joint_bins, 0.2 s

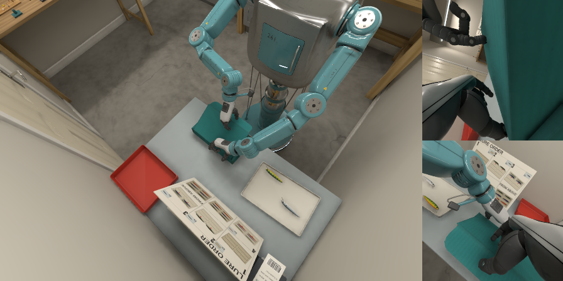R joints 64 17 -78 96 39 -77 77, 469 19 136, -18 19 -96, 98 7 -17, 30, tips 15 16 124, 15 78 125, 6 44 74. L joints 60 8 -66 34 109 -41 -104, 617 35 52, 42 -17 -89, 1 98 -18, 48, tips 15 -4 124, 15 -89 126, 6 -44 74. Torso joints 406. Base. Camera 828 323 1005, -24 -34 -91, -66 74 -11

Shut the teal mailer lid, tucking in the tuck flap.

124 132 124 139 111 130 136 80 128 128 128 129 127 128 128 128 128 126 133 125 140 124 132 137 126 128 128 128 128 128 128 128 128 128 128 128 128 128
